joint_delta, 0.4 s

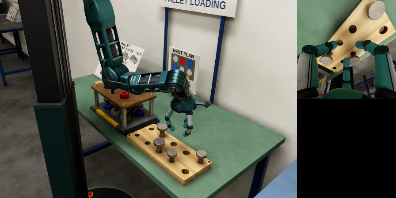R joints 34 7 99 41 -99 105, 402 -134 949, 0 1 -100, -65 -76 -1, 50, tips 0 -33 153, 29 17 153, -29 17 152. Torso joints 841. Base. Camera 224 -992 1511, 5 89 -45, 100 -4 1

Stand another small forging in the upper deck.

R539628273494573425501t500500500i500500500m501499500 B500500500
